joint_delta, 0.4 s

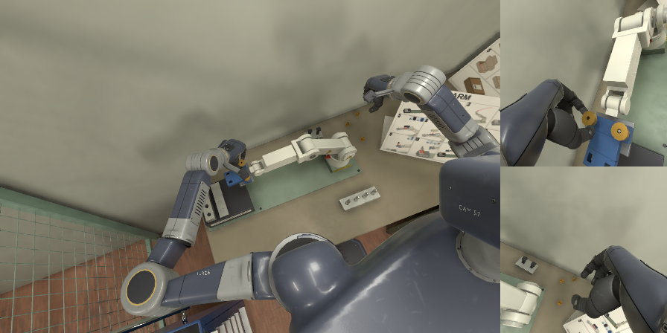R joints 48 51 -60 118 29 -105 42, 474 -215 364, 1 0 -100, 99 -17 1, 19, tips 14 23 124, 15 71 126, 7 43 74, -9 40 66, -22 39 59. L joints 72 85 -99 100 98 -46 -23, 476 250 298, 0 0 -100, -71 71 0, 11, tips 15 -28 124, 15 -64 125, 7 -44 65, -10 -43 57, -22 -42 52. Torso joints 708. Base. Camera 98 245 1065, 41 -3 -91, -34 -93 -13

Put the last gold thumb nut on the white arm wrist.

R500500500500500500500499t500500500i500500500m499500500r500500500l500500499 L494474514456550468454489t501494499i501506499m500500500r500500500l501500499 B500500500
